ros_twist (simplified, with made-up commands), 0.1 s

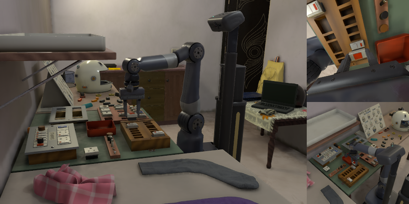R 393 83 85, -1 -1 -100, 100 3 -1, 47. Base. Camera 614 1330 462, -24 -94 -25, -97 25 1

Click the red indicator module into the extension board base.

twist: {linear: {x: -0.002, y: 0.224, z: 0.021}, angular: {x: 0.00, y: 0.00, z: 0.00}}
gripper: {position: 0.038}
cmd_vel: {linear: {x: 0.000, y: 0.000}, angular: {z: 0.00}}
